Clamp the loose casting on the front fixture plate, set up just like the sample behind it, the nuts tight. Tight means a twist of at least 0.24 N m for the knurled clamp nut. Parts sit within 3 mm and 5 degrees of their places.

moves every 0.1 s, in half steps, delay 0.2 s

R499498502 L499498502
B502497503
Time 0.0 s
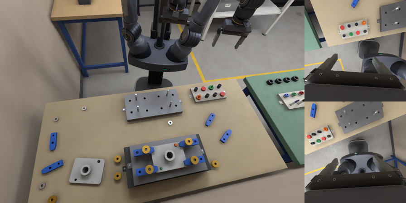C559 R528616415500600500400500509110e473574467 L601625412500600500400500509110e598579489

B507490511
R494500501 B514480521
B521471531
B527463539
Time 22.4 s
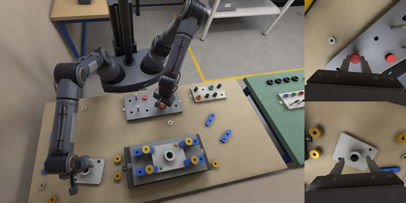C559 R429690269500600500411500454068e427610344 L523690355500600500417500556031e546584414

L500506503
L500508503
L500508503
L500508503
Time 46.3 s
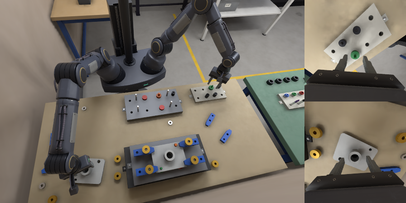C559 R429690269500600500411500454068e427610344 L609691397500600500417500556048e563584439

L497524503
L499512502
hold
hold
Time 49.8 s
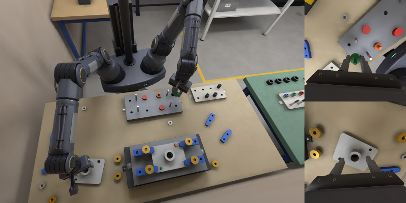C559 R429690269500600500411500454068e427610344 L543677369500600500417500556031e551579435

L405498461
L407504462
L411518463
L420532468
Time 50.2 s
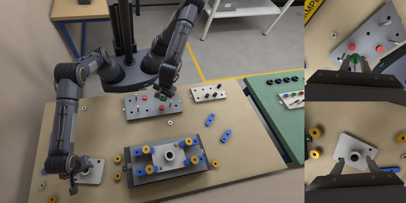C559 R429690269500600500411500454068e427610344 L520676359500600501417500555031e545580423

L445548478
L472556490
L491544498
L499530502
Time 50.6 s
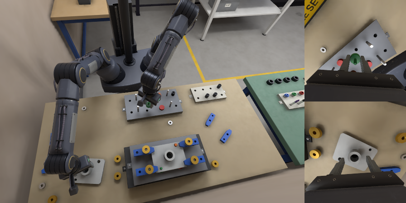C559 R429691269500600500411500454068e427610345 L502683352500600501417500556031e537584409

L502514504
hold
hold
hold
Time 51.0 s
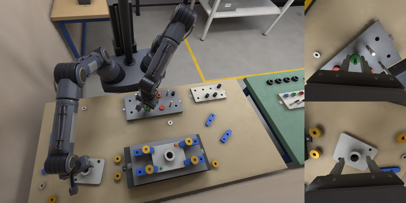C559 R429691269500600500411500454068e427610345 L501691351500600500417499556031e535586405

L502498501
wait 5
L502498504
hold
hold
L502498501
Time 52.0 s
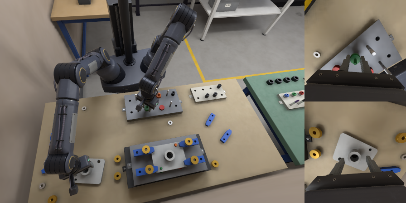C559 R429691269500600500411500454068e427610344 L501691351500600500417500556031e535586405

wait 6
R505500504 L502500501
R505502504 L502502501
R503504503 L502504501
R500508503 L500506503
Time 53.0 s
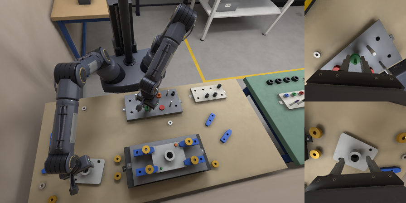C559 R429691269500600500411500454068e427610345 L501691351500600500417500556031e535586405

R500510503 L500508503
R500508503 L500508503
R500508503 L502508501
R502508504 L502508501
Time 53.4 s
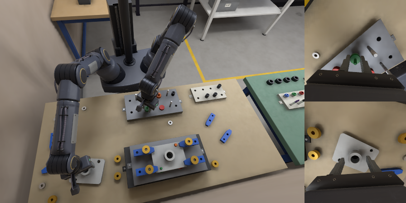C559 R429693269500600500411500454068e427611344 L501693351500600500417500556031e535587404

R502508504 L500508503
R500508503 L500506503
R500508503 L500506503
R500508503 L500506503
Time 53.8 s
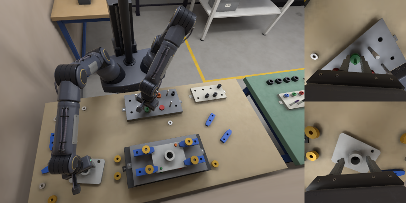C559 R430695269500600500411500454068e427611344 L501695351500600500417500556031e535587403

R502508501
R500498503 L500498503
hold
hold
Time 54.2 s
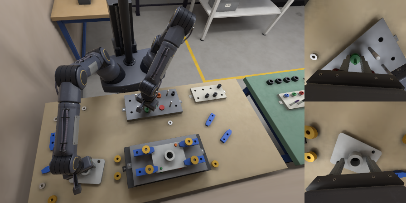C559 R430697269500600500411500454068e427612343 L501695351500600500417500556031e534588403

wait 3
R502506501 L502498501500500500513
R502514501500500500460
R502510501500500500460
R500502503500500500460
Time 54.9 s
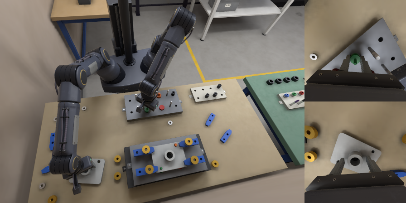C559 R429697269500600500411500454068e427612343 L501695351500600500417500556031e535588403

R500498503500500500460 L500500503
R500498503500500500460
R500498503500500500490
R500498503500500500490
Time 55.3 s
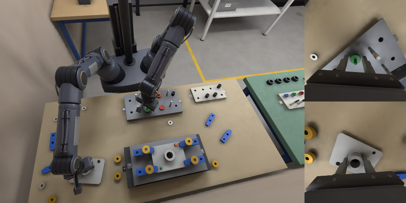C559 R430699269500600500411500454046e427613343 L501695351500600500417500556044e535588403

R500498503500500500490
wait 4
R500478503 L500480503
R500454503 L500462503498500499500
R502420501497500500500 L503448503
R505396507 L511440506500500500496
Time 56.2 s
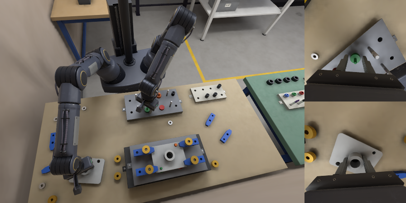C559 R429697269500600501411500454046e427613343 L501693351500600500417500556044e535587403

R519396521 L538438513
R535412539500496500500 L569444523
R551438560500494500500 L591464531
R561460574500494500500 L600484533
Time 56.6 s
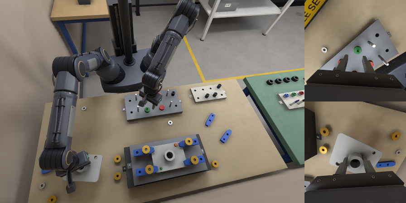C559 R431680271500600500411500454046e427605348 L505682352500600500417500556044e538583411

R566478580500494500500 L604496534
R566486580500494500500 L604500534
R565490582 L603502533
R566492583501496498500 L604504534
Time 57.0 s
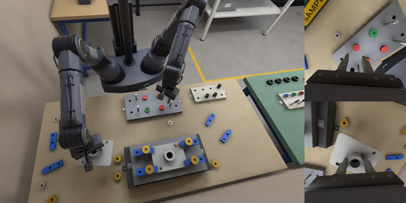C559 R445671287499600500414499450046e429593360 L529677359500600500417500556040e547581424

R568492582501494498500 L601504534
R568492582500492500500 L601504534
R566492580500494500500 L603502533
R566492580500494500500 L603502533
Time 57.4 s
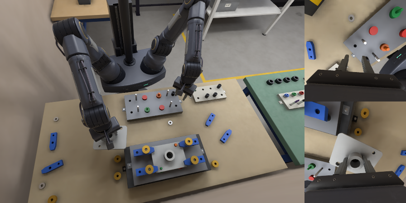C559 R460670305500600500416500446046e430585371 L551678366500600500417500556040e553580433

R565492582500494500500 L603504533
R565492582500494500500 L603504533
R566492580501494498500 L600506533
R566492580501494498500 L595512532
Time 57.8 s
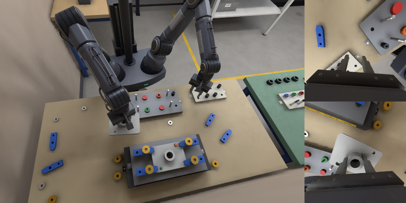C559 R475670322500600499418499443046e431581379 L574679373500600500417500556040e556581438

R565492582500494500500 L584522527
R565492582500494500500 L567528522
R565494582500494500500e532494524 L540528515
R563496581500496500500 L518524507
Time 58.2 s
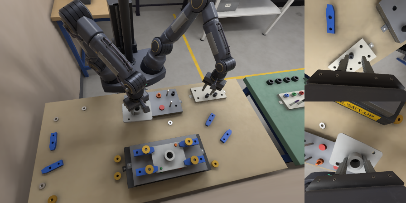C559 R490669340500600499421499439046e434579385 L594683379500600500417500556040e560583437

R562506579500494500500 L505514504
R560518575501494498500 L499504502
R547532559501496498500
R529540540
